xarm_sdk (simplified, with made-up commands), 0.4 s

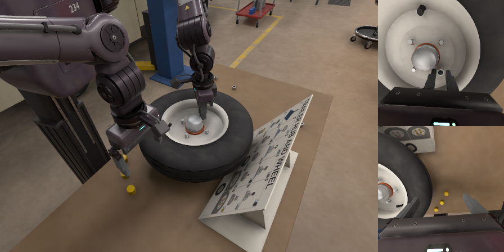R 397 -180 248, -1 1 -100, -25 -97 -1, 110. L 470 101 163, 0 1 -100, -46 89 1, 23. Base. Camera 624 -442 664, -25 66 -71, 95 32 -4
right.set_servo_cartesian([396.5, -179.6, 248.5, -179.7, 1.0, -14.4])
right.set_gripper_position(850)
left.set_servo_cartesian([470.3, 101.2, 162.9, 179.7, 0.4, -152.6])
left.set_gripper_position(178)
base.move(0.0, 0.0, 0.0)

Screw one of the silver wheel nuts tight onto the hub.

right.set_servo_cartesian([396.4, -179.3, 248.6, -179.8, 0.9, -14.4])
left.set_servo_cartesian([470.1, 101.1, 167.7, 179.5, 0.4, -128.0])
base.move(0.1, 0.0, 0.0)
